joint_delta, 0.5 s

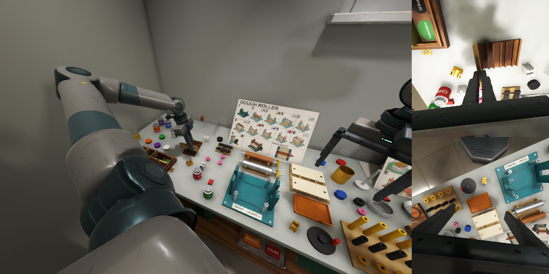R joints 102 12 -84 91 -78 98 -99, 575 33 266, 0 0 -100, 0 100 0, 128. L joints 38 106 -62 111 107 -55 -53, 379 598 69, 16 -21 -96, 81 59 0, 7. Torso joints 670. Base. Head 55 38. Camera 104 74 607, 45 64 -62, 82 -58 0

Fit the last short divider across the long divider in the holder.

L506603490575504564714493 B500500500
